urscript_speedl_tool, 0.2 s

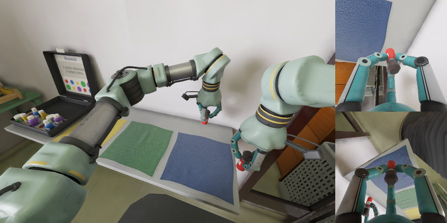R 226 333 219, 0 100 0, -98 0 -20, 21, tips 0 -19 147, 17 10 146, -16 9 147. L 168 350 444, 11 98 15, -49 -8 87, 22, tips 0 20 146, 15 -8 147, -17 -10 146. Base. Head 20 36. Camera 477, 0 59 81, 100 0 0

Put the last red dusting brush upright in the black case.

speedl(in_tool([-0.036, 0.116, 0.001, 0.00, 0.00, 0.00]), a=5) # right
rq_move(244) # right
set_thumb([0.000, 0.000, 0.000]) # right
set_index([0.000, 0.000, 0.000]) # right
set_middle([0.000, 0.000, 0.000]) # right
speedl(in_tool([0.184, 0.011, -0.040, 0.06, -0.03, 0.51]), a=5) # left
rq_move(243) # left
set_thumb([0.000, -0.005, -0.004]) # left
set_index([-0.006, 0.005, -0.003]) # left
set_middle([0.007, 0.005, -0.002]) # left
set_base([0.000, 0.000, 0.00])
set_head([0.00, 0.00])
